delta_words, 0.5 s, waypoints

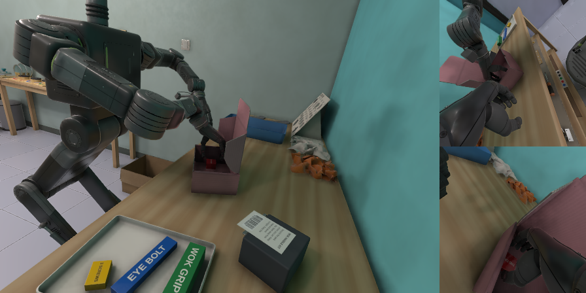R 14 370 819, 0 100 0, 100 0 7, 56, tips 15 11 125, 21 82 126, 4 82 125, -13 82 122, -27 85 110. L -42 321 1007, 34 94 3, -7 0 100, 29, tips 15 -25 124, 21 -69 125, 4 -69 125, -13 -70 121, -27 -72 109. Base. Camera 423, 5 37 93, 99 -12 0

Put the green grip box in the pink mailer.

R left 24 up 58 near 76 tipaway 0 open 1t500499500i500500500m500500500r500500500l500500500 L right 0 tipaway 0 open 1t500500500i500500500m500500500r500499500l500500500 B500500500
